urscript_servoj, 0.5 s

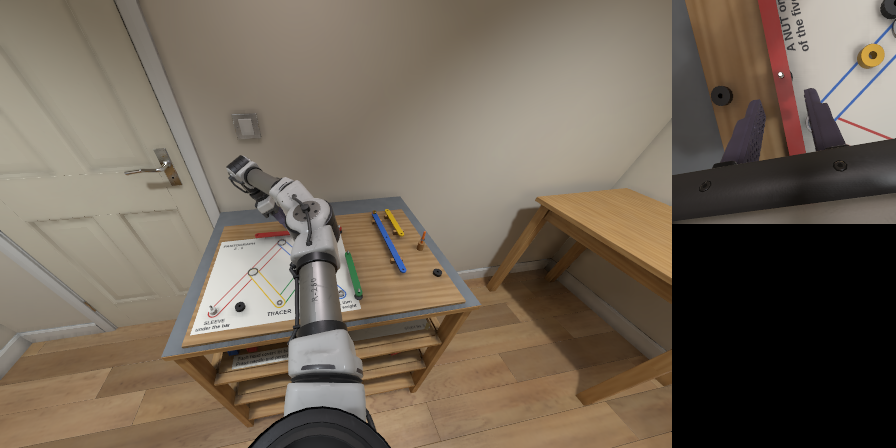R joints 10 99 -102 47 -97 104 126, 904 54 888, -2 -47 -88, -100 3 0, 38. Torso joints 563. Base. Camera 255 -14 1367, 77 -13 -62, -16 -99 0
servoj([0.1703, 1.7289, -1.7851, 0.8248, -1.6981, 1.8215, 2.1925])
rq_move(167)
set_torso([0.563])
set_base([0.000, 0.000, 0.0000])

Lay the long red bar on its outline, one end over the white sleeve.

servoj([0.1616, 1.6834, -1.8024, 0.8200, -1.7131, 1.7835, 2.2130])
rq_move(189)
